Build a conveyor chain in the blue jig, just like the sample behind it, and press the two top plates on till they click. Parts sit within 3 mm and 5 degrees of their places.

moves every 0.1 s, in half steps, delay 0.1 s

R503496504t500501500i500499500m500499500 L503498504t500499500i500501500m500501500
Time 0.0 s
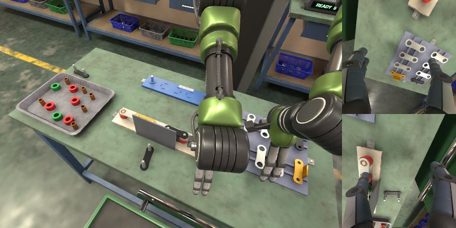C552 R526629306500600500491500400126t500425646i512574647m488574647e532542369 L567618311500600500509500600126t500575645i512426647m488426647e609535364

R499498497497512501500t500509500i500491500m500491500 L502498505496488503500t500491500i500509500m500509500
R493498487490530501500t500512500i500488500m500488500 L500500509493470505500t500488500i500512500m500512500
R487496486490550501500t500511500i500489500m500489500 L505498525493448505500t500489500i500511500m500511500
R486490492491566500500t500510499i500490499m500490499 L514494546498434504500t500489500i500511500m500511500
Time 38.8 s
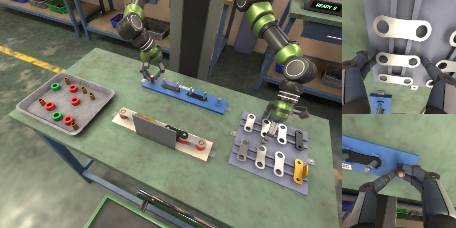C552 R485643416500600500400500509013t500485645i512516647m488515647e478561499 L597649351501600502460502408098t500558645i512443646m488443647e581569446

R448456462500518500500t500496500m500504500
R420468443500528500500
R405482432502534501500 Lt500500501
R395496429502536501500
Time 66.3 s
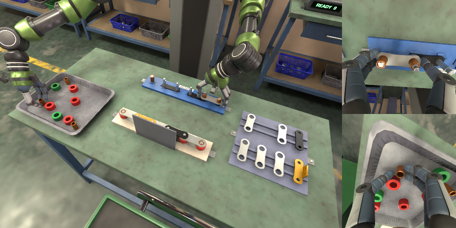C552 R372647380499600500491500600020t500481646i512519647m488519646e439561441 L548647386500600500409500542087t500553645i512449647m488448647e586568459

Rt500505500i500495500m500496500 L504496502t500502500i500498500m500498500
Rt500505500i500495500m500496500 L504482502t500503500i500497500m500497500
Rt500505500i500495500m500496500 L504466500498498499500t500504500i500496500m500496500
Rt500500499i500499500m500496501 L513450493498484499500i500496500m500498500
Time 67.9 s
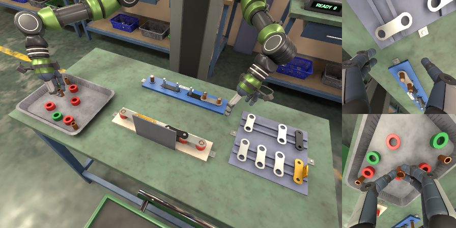C552 R398635383499600500474500596007t500488645i512513647m488513646e459568451 L572638366501600501418502443098t500558645i512443647m488444647e581568461

R634492514499474497500 L553510456498432499500
R634492514500474500500 L548508462498442499500
R636492514500474500500 L539508471500452500500
R636492514501474498500 L523504483500470500500
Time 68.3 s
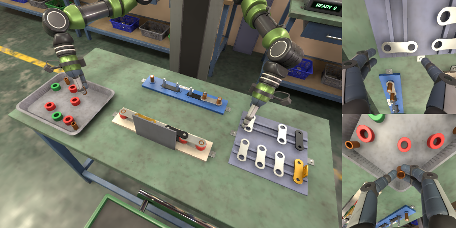C552 R421633385499600500459500591007t500489645i512513647m488513646e473569461 L581640359501600501446502416098t500558645i512443647m488444647e580568458

R633492515499474497500 L511502492
R633492515499474497500 L503500499
R631492514499474497500
R633490515501476498500
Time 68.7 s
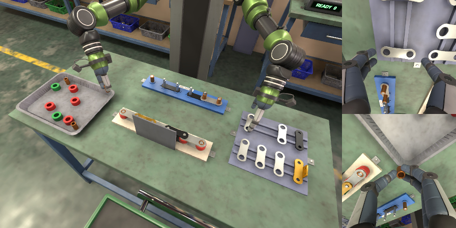C552 R444632387499600500445500584007t500489645i512513647m488513646e481569473 L583640357500600502454501411098t500558645i512443647m488444647e580568456

R633490515500476500500
R634492514498474499500
R634492514499474497500
R632492513499474497500
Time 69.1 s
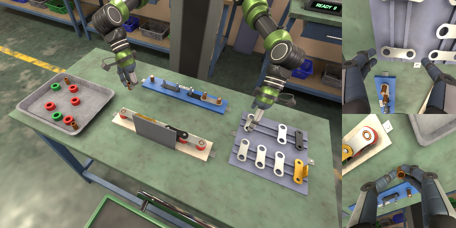C552 R467631390499600500433499574007t500489645i512513647m488513646e481566484 L583640357500600501454502411098t500558645i512443647m488444647e580568456

R632492513499474497500
R634492514499474497500
R634492514499474497500
R634492514499476497500
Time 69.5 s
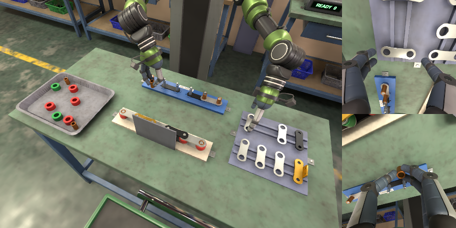C552 R490629392499600500422499563007t500489645i512513647m488513646e473565489 L583640357500600501454502411098t500558645i512443647m488444647e580568456

R635492512499476497500
R633492511501476498500
R630492512501476498500
R615492510501478498500
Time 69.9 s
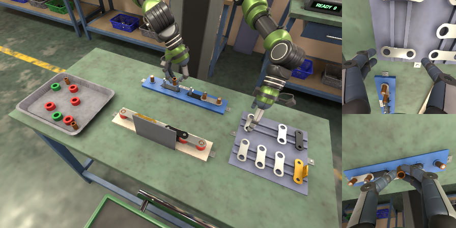C552 R512628395499600500414499551007t500489645i512513647m488513646e465566484 L583640357500600501454502411098t500558645i512443647m488444647e580568456

R593494509501482498500
R559496505
Rt500507497i500491496m500492497
R508498502499498497500t500505498i500493497m500495498
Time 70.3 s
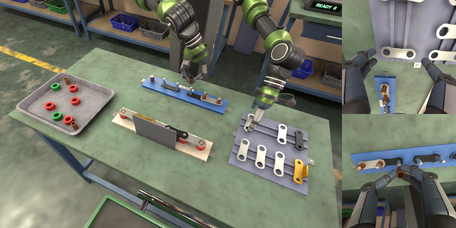C552 R527628396499600500409499542007t500489645i512513647m488513646e464568476 L583640357500600502454502411098t500558645i512443647m488444647e580568456

hold
Ri500494498
hold
hold
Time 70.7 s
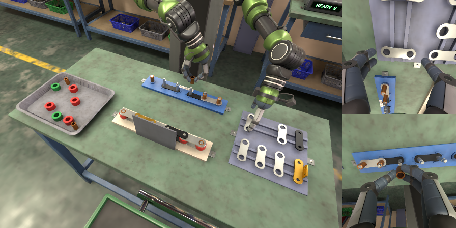C552 R528627396501600500409500542007t500488645i512512646m488513646e464568475 L583640357500600501454501411098t500558645i512443647m488444647e580568456

hold
R499500502
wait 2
R496518503 L499522502501500498500
R496536503 L496542503
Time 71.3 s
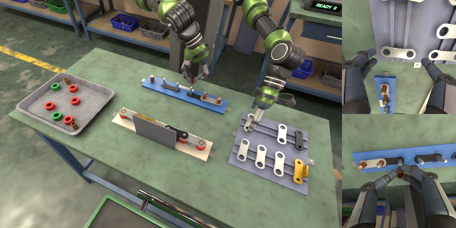C552 R527628396501600500409501542007t500488645i512512647m488513646e464568476 L583640357500600501454502411098t500558645i512443647m488444647e580568456

R496538503 L496552503
R499528502 L497544501
R499518502 L500526500
R501516503
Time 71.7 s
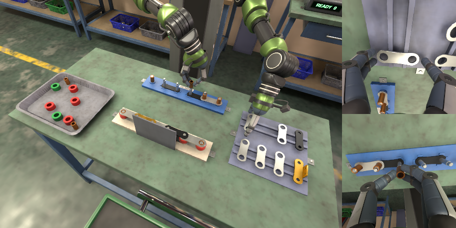C552 R527633396501600500409501542007t500488645i512512647m488513646e464568476 L582649357501600502454503411098t500558645i512443647m488444647e580569454

R501524503
R501534503
R501542503
R501544503
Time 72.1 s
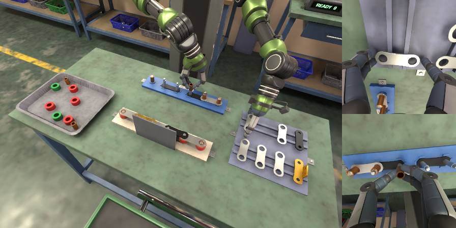C552 R527638396501600500409500542007t500488645i512512647m488513646e464568475 L583649357501600502454502411098t500558645i512443647m488444647e580569454

R499534502
R499520502
hold
hold
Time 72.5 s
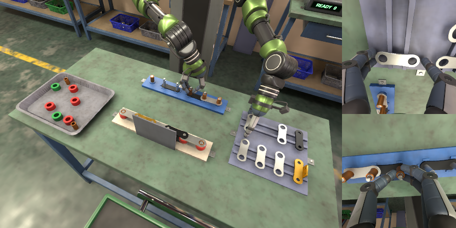C552 R527644396501600500409500542007t500488645i512512647m488513646e465568474 L583649357501600502454502411098t500558645i512443647m488444647e580569454

hold
Rt500504499i500496499m500496499
Rt500501500i500499500m500499500
R499498502t500499500i500501500m500501500
R499494502t500498500i500502500m500502500
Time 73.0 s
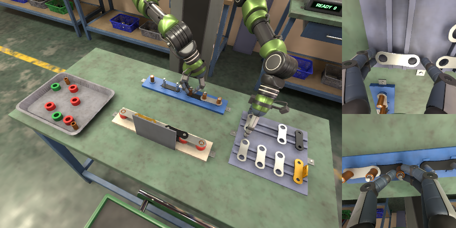C552 R527644396501600500409501542009t500487646i512513647m488513646e465568474 L583649357501600502454502411098t500558645i512443647m488444647e580569454

R499480502t500497500i500504500m500504500
R495462502t500496500i500505500m500504500
R469446503t500494500i500506500m500506500
R436440501500502500500m500503501
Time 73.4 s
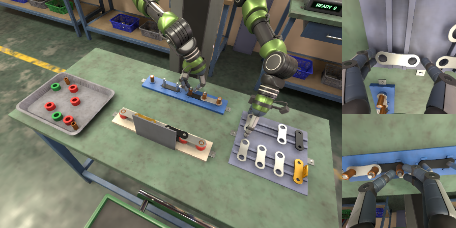C552 R527640396501600500409501542016t500483646i512517647m488517646e465568475 L583649357501600502454502411098t500558645i512443647m488444647e580569454

R401454503500504500500
R380472503500506500500m500501500
R367492505
R366500504501504503500
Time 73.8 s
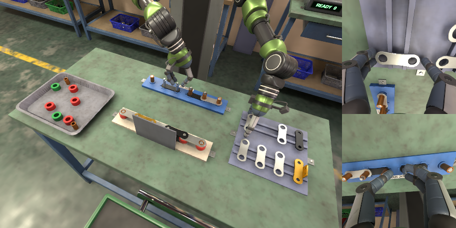C552 R510632396501600500410501544023t500479646i512520647m488520647e464567483 L582649357501600502454502411098t500558645i512443647m488444647e580569454

R366504504501504503500
R366506504501506503500
R366506504499506502500
R365508506
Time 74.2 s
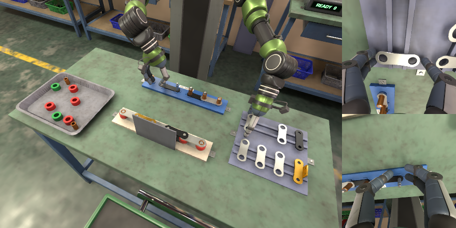C552 R487633396501600500411501546024t500479646i512520647m488520646e473565490 L582649357501600502454502411098t500558645i512443647m488444647e580569454

R365508511499504502500
R364508512501504503500
R364506515501506503500
R363506517
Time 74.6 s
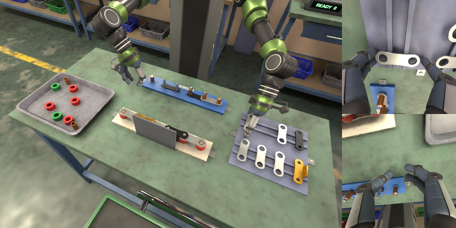C552 R464634398501600499413501549024t500479646i512520647m488520646e483566485 L582649357501600502454502411098t500558645i512443647m488444647e580569454

R363506521501506503500
R364506524
R365506527501506503500
R366506529
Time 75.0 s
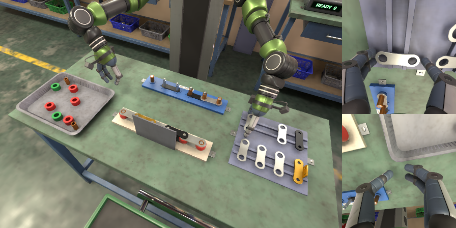C552 R441635401501600499414501551024t500479646i512520647m488520646e484568474 L582649357501600502454502411098t500558645i512443647m488444647e580569454

R366506532502504501500
R365506534502504501500
R367506535502506501500
R369504536
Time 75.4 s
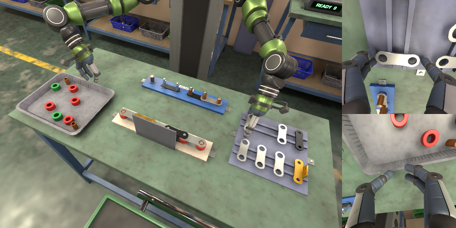C552 R418637406501600499416501554024t500479646i512520647m488520646e476569463 L582649357501600502454502411098t500558645i512443647m488444647e580569454

R369504536501506503500
R373504536
R390504531502504501500
R413502526 L501500503
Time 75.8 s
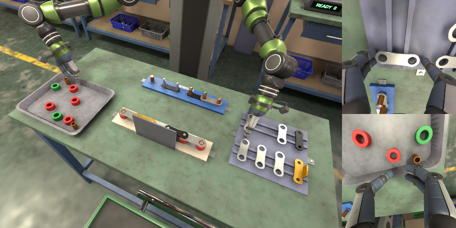C552 R395638411500600499417501556024t500479646i512520647m488520646e461569456 L582649357501600502454502411098t500558645i512443647m488444647e580569454

R446500516502502501500
R475498509
hold
hold
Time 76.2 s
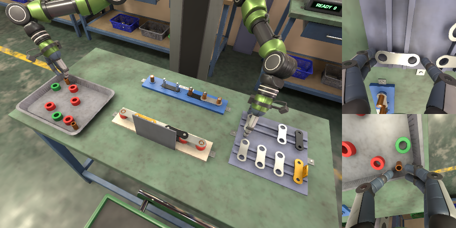C552 R385638414501600500418500557024t500479646i512520647m488520646e451566453 L582649357501600502454502411098t500558645i512443647m488444647e580569454

hold
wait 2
R504498502
R504498500
hold
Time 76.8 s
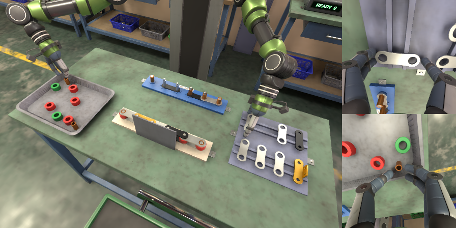C552 R386638414500600500418500557024t500479646i512520647m488520646e451566453 L582649357501600502454502411098t500558645i512443647m488444647e580569454

hold
hold
R504520500
R504540500
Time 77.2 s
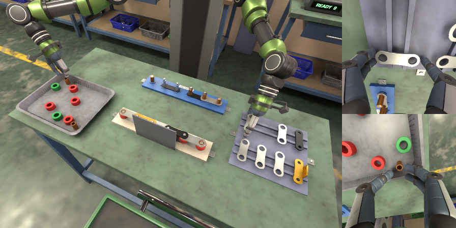C552 R386638414500600500418500557024t500479646i512520647m488520646e451567453 L582649357501600502454502411098t500558645i512443647m488444647e580569454

R504550500
R504542500
R504526502499500502500
hold
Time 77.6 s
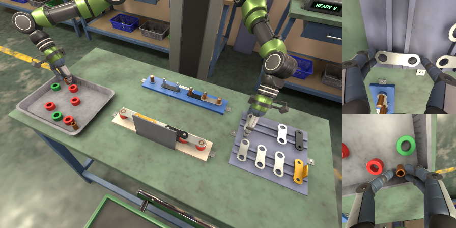C552 R387646413500600500418500557024t500479646i512520647m488520646e450566453 L582649357501600502454502411098t500558645i512443647m488444647e580569454

hold
hold
Rt500505500i500495500m500496501
Rt500506500i500494500
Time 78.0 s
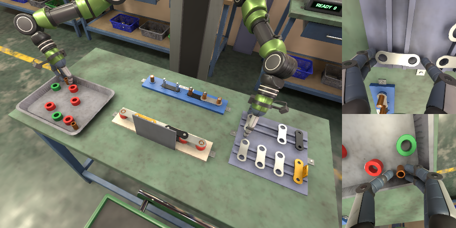C552 R387647414500600500418500557024t500479646i512520647m488520646e450566453 L582649357501600502454502411098t500558645i512443647m488444647e580569454

Rm500495500
Rt500506500i500494500m500494500
Rt500506500i500494500m500494500
Rt500503500i500494500m500494500
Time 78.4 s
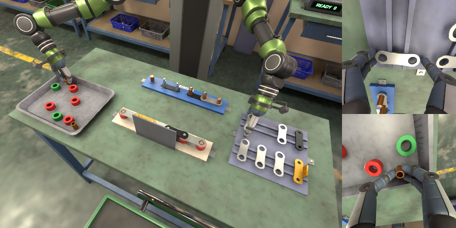C552 R387647413500600500418500557011t500486646i512514647m488514647e450566453 L582649357501600502454502411098t500558645i512443647m488444647e580569454

Rt500500499i500499499m500494499
Rt500504498i500496498m500498499
Rt500508497i500494497m500497498
Rt500512496i500491497m500496498
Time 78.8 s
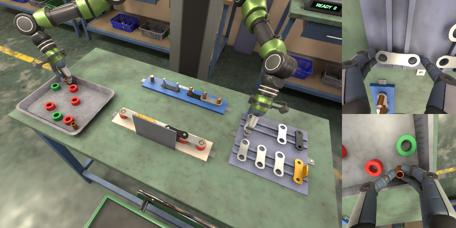C552 R387647413500600500418500557009t500486646i512513647m488511647e450566453 L582649357501600502454502411098t500558645i512443647m488444647e580569454

R502494501t500510496i500492497
R504480500t500508497m500495498
R514460499i500491497
R541444492500494500500
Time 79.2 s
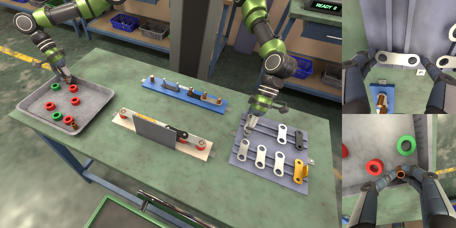C552 R387644413500600500418500557007t500488645i512513647m488511647e451567453 L582649357501600502454502411098t500558645i512443647m488444647e580569454

R569438485500488500500
R598446478500482500500
R616460474500480500500t500509497i500490497m500494498
R626476473501480498500i500489496
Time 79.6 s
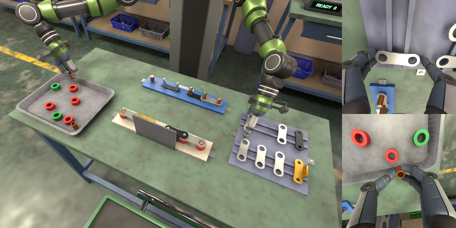C552 R399636411499600500414499551007t500488645i512514647m488511647e460568456 L582649357501600502454502411098t500558645i512443647m488444647e580569454

R626486473501480498500t500511496m500493497
R628490474498480499500
R627490476498480499500
R628490478498480499500t500510496
